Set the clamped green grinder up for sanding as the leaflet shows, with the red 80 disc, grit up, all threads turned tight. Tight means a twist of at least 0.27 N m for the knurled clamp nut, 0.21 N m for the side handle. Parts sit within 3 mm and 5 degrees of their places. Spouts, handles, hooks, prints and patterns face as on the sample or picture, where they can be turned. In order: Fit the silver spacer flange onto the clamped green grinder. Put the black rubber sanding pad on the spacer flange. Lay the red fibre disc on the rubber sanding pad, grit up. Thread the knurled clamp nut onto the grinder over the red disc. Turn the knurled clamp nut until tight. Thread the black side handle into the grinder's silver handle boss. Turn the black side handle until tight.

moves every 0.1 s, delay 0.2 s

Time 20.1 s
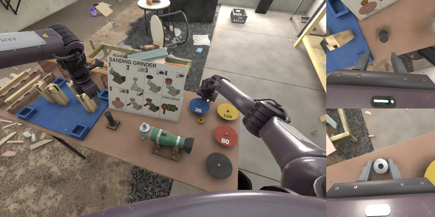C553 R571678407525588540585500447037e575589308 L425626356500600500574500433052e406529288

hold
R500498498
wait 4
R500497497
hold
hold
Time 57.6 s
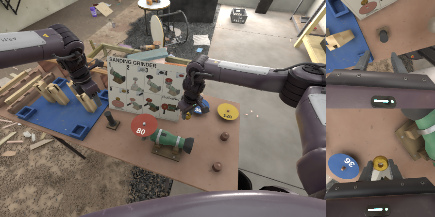C553 R529652355501600501421501439038e588561314 L425626356500600500574500433052e406529288

R460477483499482500500e468471510 Le504500503
R460477483499482500500e466471508
R461477484500481500500e467473505
R461476484500481500500e468479503
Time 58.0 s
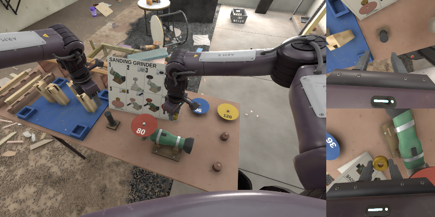C553 R512642348501600500441501419038e576547319 L425626356500600500574500433052e406529288

R460477483500482500500e465480501
R461478484500482501500e464480499
R462479485500482500500e465483497
R465483485500482500500e467489496
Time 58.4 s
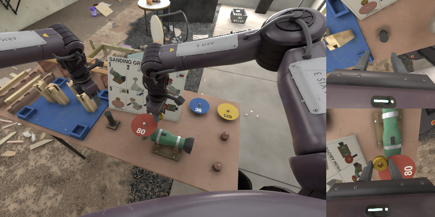C553 R494632341501600501466501406038e562536321 L426626356500600500574500433052e406529288

R473496488500483500500
R483509493500485501500
R493519496499490501500
R500520499500491500500
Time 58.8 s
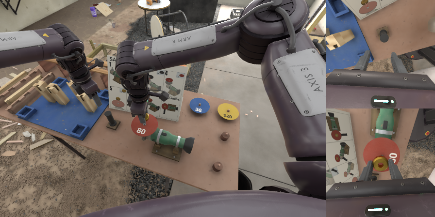C553 R480628336501600501493501400038e549531319 L426626356500600500574500433052e407528288

R502512499500475500500e495507501
R501503499500457500500e497497499
R501499499500448500500
R501498498500450500500
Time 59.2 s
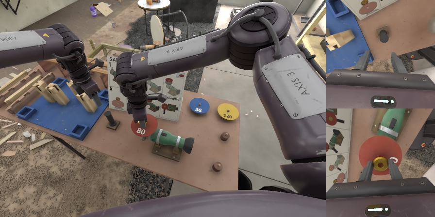C553 R479635335500600500524500403038e545534319 L426626356500600500574500433052e406528288

R501499498500469500500
R502499499
R502499500
R502499500500500500500
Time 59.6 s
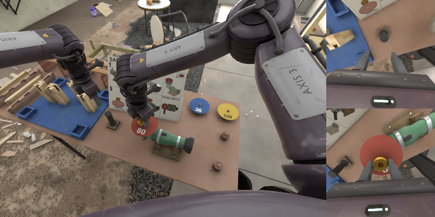C553 R479635335501600500573500432038e543530318 L426626356500600500574500433052e406528288

hold
hold
R503502499
R504505500
R504507500
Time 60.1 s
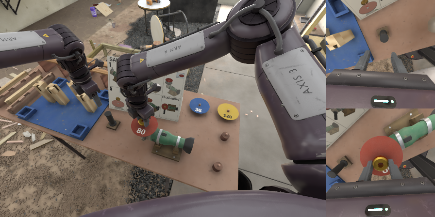C553 R479635335501600500573500432038e543530318 L426626356500600500574500433052e406529288

R502506500
hold
hold
R501500499500522501500
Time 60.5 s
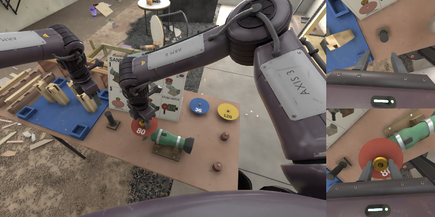C553 R480638336501600500573500432038e543531318 L426626356500600500574500433052e406529288

R501500499500544501500
R501500499500552500500
R501501499501553500500
R501501499501553501500
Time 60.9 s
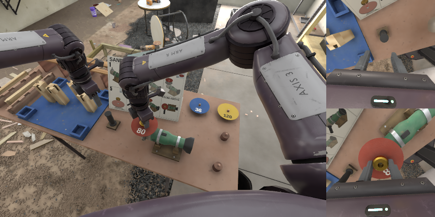C553 R480638336501600500548500412038e545534319 L426626356500600500574500433052e406529288

R501501499501553501500
R502501499501553500500e501507501
R501501499501553500500e498502500
R501501498501553500500e499501500
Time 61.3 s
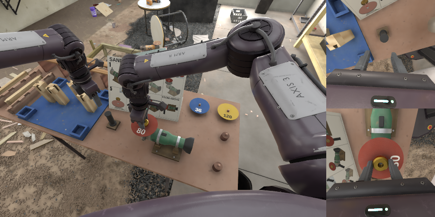C553 R480638336500600500469500405038e547541321 L426626356500600500574500433052e406529288

R501501498501553500500e498503500
R501501498501553500500e499501500
R501501498501553500500e498502500
R501501498501553500500e498501500
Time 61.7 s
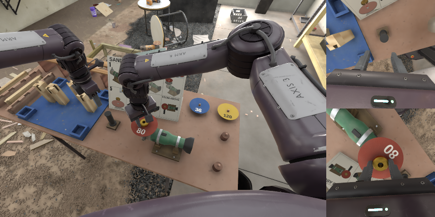C553 R480638336500600499410500456038e547541321 L425626356500600500574500433052e406528288

R501501498501553500500e498502500
R501500498501552499500e498502500
R501500498501553499500e495499499
R501500498501553500500e495500499
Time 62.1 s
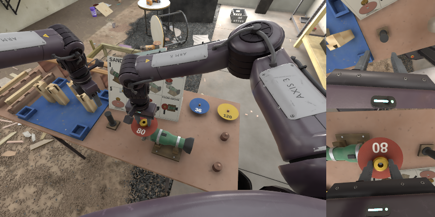C553 R480639336500600500406500535038e548542321 L426626356500600500574500433052e406529288

R501499499500552500500e497500500
R501499499500552500500e496503500
R501499499500553500500e497501500
R501499499500553500500e498502500
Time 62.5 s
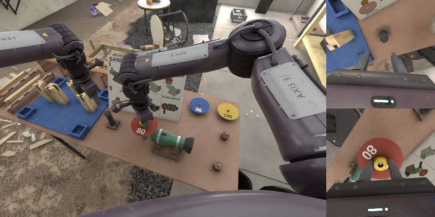C553 R480638336500600500460500591038e548541321 L426626356500600500574500433052e406528288

R501498499500553500500e495498499
R501498499500553500500e496498499
R501498499500553500500e499501500
R501497499500553500500
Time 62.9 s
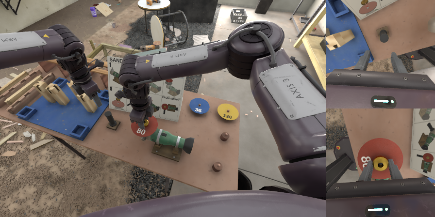C553 R480639336500600500538500592038e547541321 L425626356500600500574500433052e406529288

R501497499500549500500
R501497499500530500500
R501497499500511500500
hold
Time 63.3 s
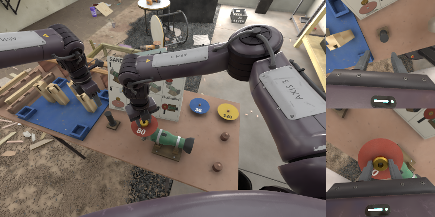C553 R480639336500600500592500539038e549544321 L426626356500600500574500433052e406528288

hold
R501497499500500500511
hold
hold
hold
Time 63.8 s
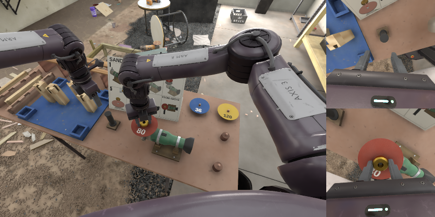C553 R480639336500600500596500530038e549545321 L426626356500600500574500433052e406528288

R502500498500496500500
R502500499500477500500e496493499
R502500499500458500500
R501500498500449499500e491485497
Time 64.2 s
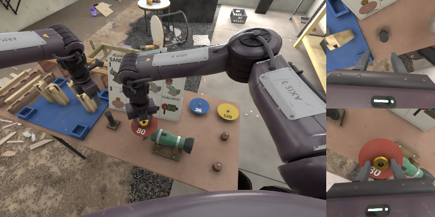C553 R480638336500600500595500532049e549545321 L426626356500600500574500433052e406529288

R501500498500447499500
R501499499500447500500
R501499499500447500500
R502500499500447500500e492485496
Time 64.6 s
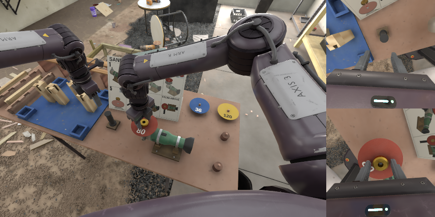C553 R480638336501600500551499586049e546538320 L426626356500600500574500433052e406528288

R502499499500447500500
R501499499500447500500
R501500499500447500500e489486494
R501499499500447500500
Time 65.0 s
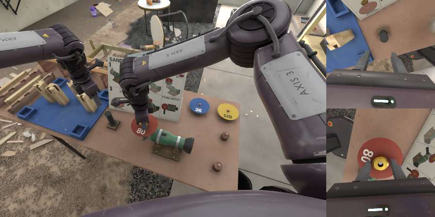C553 R480638336500600500473500596049e544532319 L426626356500600500574500433052e406529288

R501499499500447500500
R501500499500447500500e494495497
R502499499500447500500e498501500
R502499499500447500500e500504501
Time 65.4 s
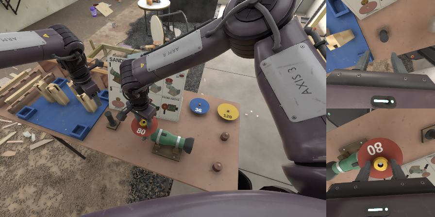C553 R480638336500600500411500546049e540525316 L426626356500600500574500433052e406529288

R501500499500447500500e499502500
R501500499500447500500e498502500
R501499499500447500500e499503501
R501499499500448500500e497501500
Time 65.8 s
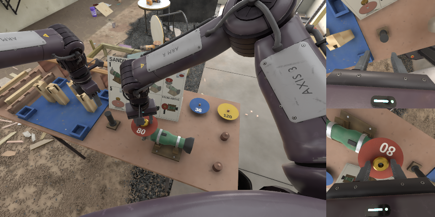C553 R480638336500600500405500468049e540525316 L426626356500600500574500433052e406528288

R501499499500447500500e496500499
R502500499500447500500e498502500
R502500499500447500500e499504501
R501499499500447500500e498503501
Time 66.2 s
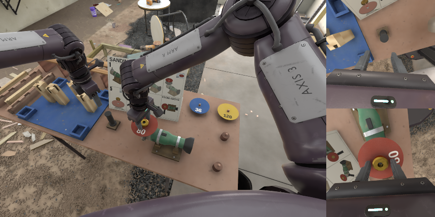C553 R480638336500600500458500409049e539524315 L426626356500600500574500433052e406529288

R501499499500447500500e497502500
R501500499500447500500e498504501
R502500499500447500500e499504501
R502499499500447500500e496500499
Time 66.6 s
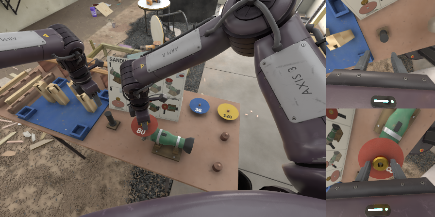C553 R480638336500600500537500407049e539525315 L426626356500600500574500433052e406528288

R502499499500451500500
R501499499500469500500
hold
hold
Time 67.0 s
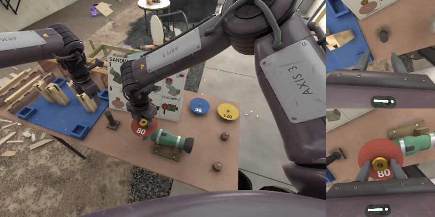C553 R480638336500600500592500460049e538523315 L426626356500600500574500433052e406528288

R501499500500500500479
hold
hold
hold
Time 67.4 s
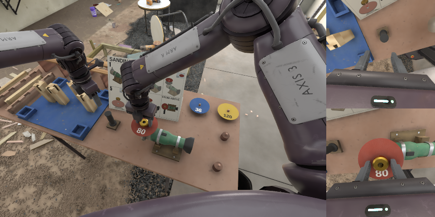C553 R480638336500600500595500469049e538522314 L426626356500600500574500433052e406528288

hold
hold
R501499498500504500500
R501499498500523500500
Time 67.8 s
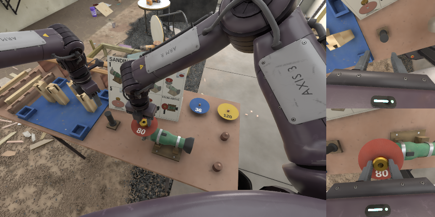C553 R480638336500600500595500469039e538522314 L426626356500600500574500433052e406528288

R501499498500544500500
R501499498500553500500
R501499499500554500500
R501499499501555500500
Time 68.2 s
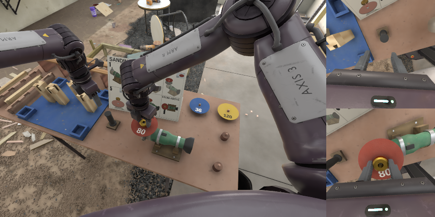C553 R480638336500600500579500439039e540525316 L426626356500600500574500433052e406528288

R501499499501555500500
R501499499501554500500
R501499499501554500500
R501499499501554500500
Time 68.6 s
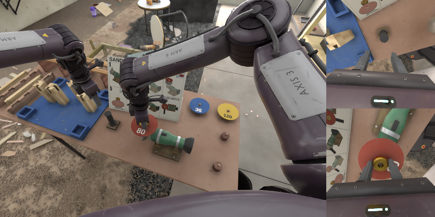C553 R480638336500600500508500400039e544533319 L426626356500600500574500433052e406528288

R501499499501554500500
R501499499501555500500
R501499499501555500500e497504500
R501499499501554500500e495498499
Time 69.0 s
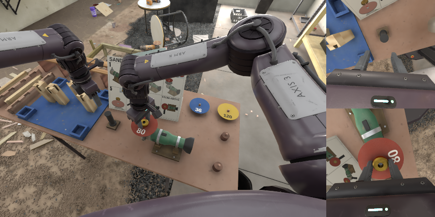C553 R480639336500600500440500420039e547540321 L426626356500600500574500433052e406528288

R501499499501554500500e498500500
R501499499501554500500e498501500
R501499499501555500500e498502500
R501499499500555499500e498502500
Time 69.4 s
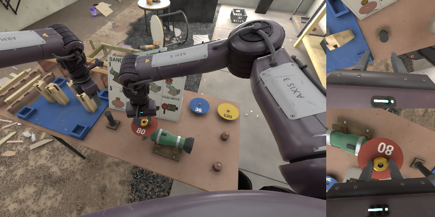C553 R480639336500600500400500500039e548542321 L426626356500600500574500433052e406528288

R502499499500554500500e498503500
R502499499500554500500e495498499
R502499499500555500500e495498499
R502499499500555500500e498502500
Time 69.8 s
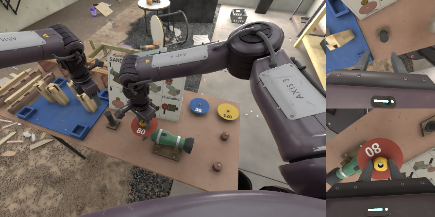C553 R480639336500600500433500574039e548542321 L426626356500600500574500433052e406528288

R502499499500555500500e498502500
R502499499500554500500e498502500
R502499499500554500500e498502500
R502499499500555500500e497504500
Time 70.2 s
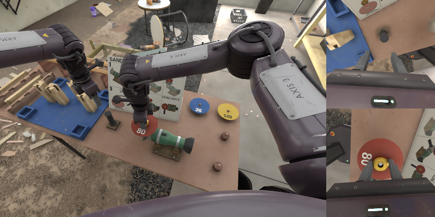C553 R480639336500600500499500600039e548542321 L426626356500600500574500433052e406528288

R502499499500555500500
R502499499500554500500e501512501
R502499499500550500500
R502499498500532500500
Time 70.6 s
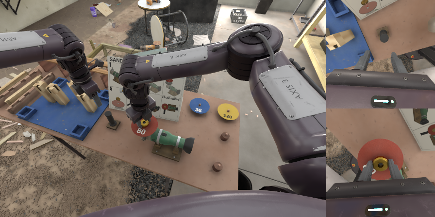C553 R480639336500600500573500568039e548544321 L426626356500600500574500433052e406529288

hold
hold
hold
R501499498500500500510
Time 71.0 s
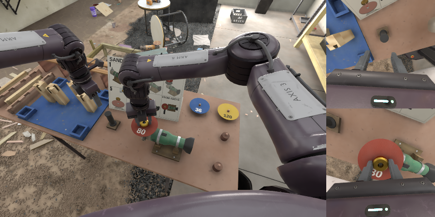C553 R480639336500600500599500515039e549547321 L426626356500600500574500433052e406528288

hold
hold
hold
hold
R501499499
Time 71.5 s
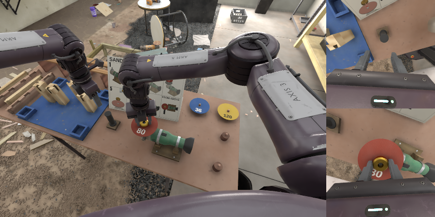C553 R480639336500600500599500515039e549547321 L426626356500600500574500433052e406528288

R501499500500487500500
R501500500500465500500
R501500499500451500500e495488499
R502499498500446500500
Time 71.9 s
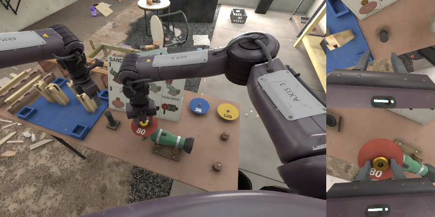C553 R480639336500600500597500523049e549547322 L425626356500600500574500433052e406528288

R502498499500446500500e492483497
R502500499500446500500
R501499499500446500500
R501499499500446500500
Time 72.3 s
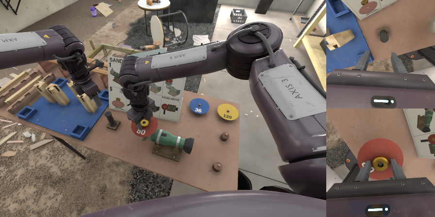C553 R480639336500600500553500585049e547541321 L425626356500600500574500433052e406529288

R501499499500446500500e491486496
R501499499500446500500
R501499499500445500500e489484494
R502499499500445500500
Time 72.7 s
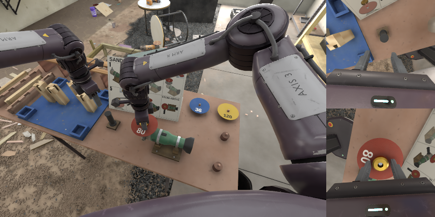C553 R480639336500600500474500596049e544534319 L426626356500600500574500433052e406528288

R501499499500446500500
R501500499500446500500
R501499499500446500500e496497498
R502499499500446500500e500503501
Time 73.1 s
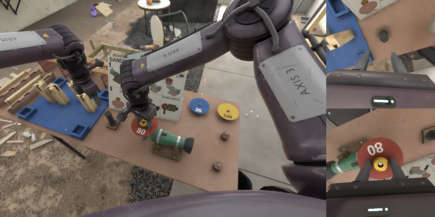C553 R480639336501600500411500545049e540527317 L426626356500600500574500433052e406529288

R502500499500446500500e500503501
R502499499500446500500e499501500
R501499499500446500500e499501500
R501499499500446500500e498502500
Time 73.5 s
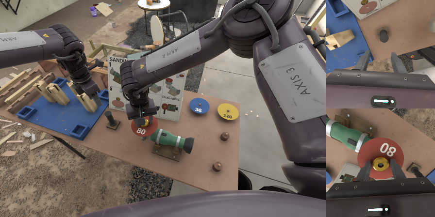C553 R480639336501600500406501465049e539526316 L426626356500600500574500433052e406529288

R501499499500445500500e498502500
R501499499499445500500e499503501
R501500499499446500500e499503501
R501500499500446500500e498501500
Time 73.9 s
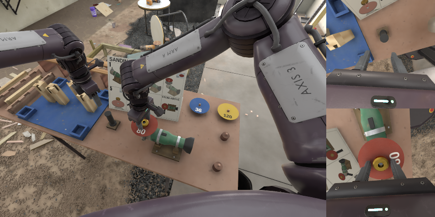C553 R480639336500600501463501407049e539525316 L426626356500600500574500433052e406528288

R501499499500446500500e498501500
R501499499500446500500e499503501
R501499498500445500500
R502499499500446500500
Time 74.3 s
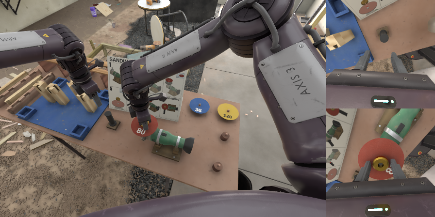C553 R480639336500600500543500410049e539525316 L426626356500600500574500433052e406529288

R502499499500458500500
R501499499500480500500
hold
hold
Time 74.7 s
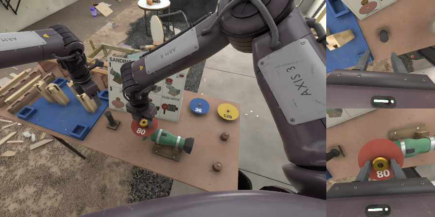C553 R480639336500600500593500464049e537522314 L426626356500600500574500433052e406529288

R502500499500500500479
hold
hold
hold
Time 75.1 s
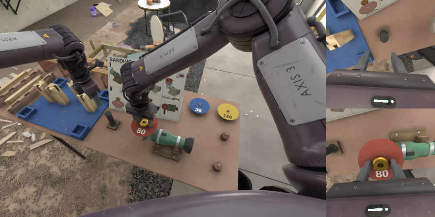C553 R480639336500600500595500468049e536522313 L426626356500600500574500433052e406529288

hold
hold
R501499498500513500500
R501499498500535500500
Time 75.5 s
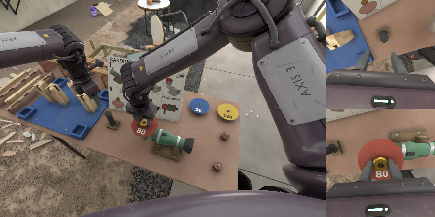C553 R480639336500600500595500468038e536522313 L426626356500600500574500433052e406529288

R501499498500550500500
R501499498500554501500
R501499498500555501500
R501499499500555501500
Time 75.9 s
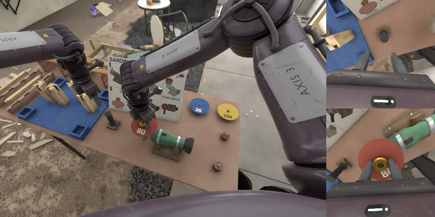C553 R480639336501600500564500423038e539525315 L426626356500600500574500433052e406528287

R501499499501554501500
R501499499501554500500
R501499499501554500500
R501499499501554500500
